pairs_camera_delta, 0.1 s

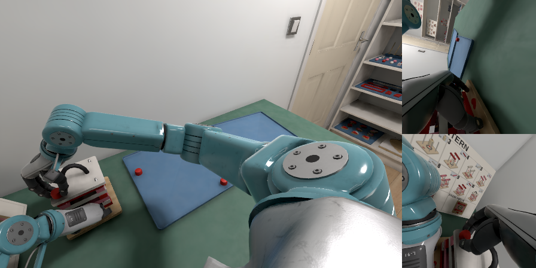R -369 146 493, 0 80 60, -100 -3 5, 19, tips 14 30 124, 24 63 125, 6 64 125. L -312 249 561, -28 43 86, -82 36 -45, 45, tips 11 -6 124, 13 -88 125, 6 -43 73. Base. Head -59 37. Camera 560, 0 -80 -60

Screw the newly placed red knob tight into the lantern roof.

R: position x=-1 y=+1 z=+1 rotation rx=+0.0 ry=+22.0 rz=+16.5 grip=-15 thumb thumb_x=+3 thumb_y=+4 thumb_z=-1 index index_x=-1 index_y=-3 index_z=-1 middle middle_x=+0 middle_y=-3 middle_z=-1 | L: position x=-2 y=+10 z=+4 rotation rx=-1.0 ry=-0.2 rz=+0.0 grip=+1 thumb thumb_x=+5 thumb_y=+1 thumb_z=+0 index index_x=+2 index_y=+1 index_z=+0 middle middle_x=+0 middle_y=+0 middle_z=-1 | base forward=+0 left=+0 turn_left=+0.0 | head pan=+0.2 tilt=+0.0
